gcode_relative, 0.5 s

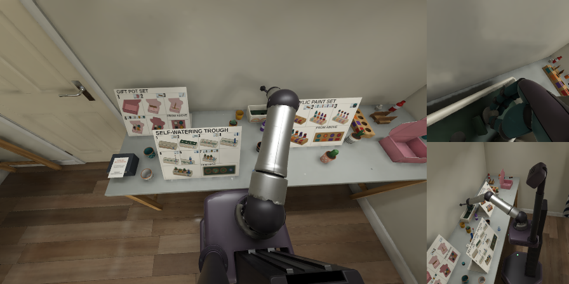R 720 -325 866, 1 -1 -100, 50 -87 2, 7, tips 15 34 124, 24 57 125, 6 56 125, -10 43 56, -22 42 51. Base. Camera 14 148 1590, 54 -4 -84, -6 -100 0

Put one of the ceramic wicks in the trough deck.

G91 G1 X0.0 Y-0.4 Z-6.5 A0.0 B0.0 C0.0 S0.0
M100 (thumb) -0.8 -3.8 0.9
M100 (index) 0.8 1.8 1.5
M100 (middle) 0.3 2.3 1.1
